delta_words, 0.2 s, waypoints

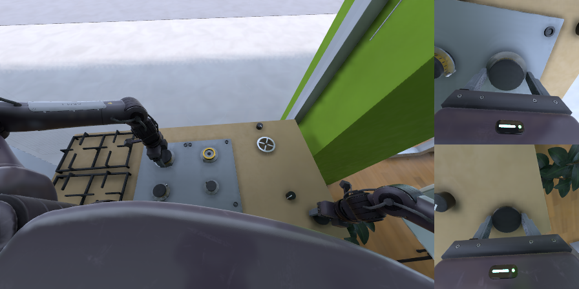R 418 659 71, 0 100 0, 97 0 -24, 63. L -255 623 323, 1 100 0, -13 0 99, 88. Base. Head 10 58. Camera 1533, 0 85 53, 100 0 0

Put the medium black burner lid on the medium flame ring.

R right 0 tipaway 0 close 6 L right 1 up 1 near 1 tipaway 0 B500500500 E500500
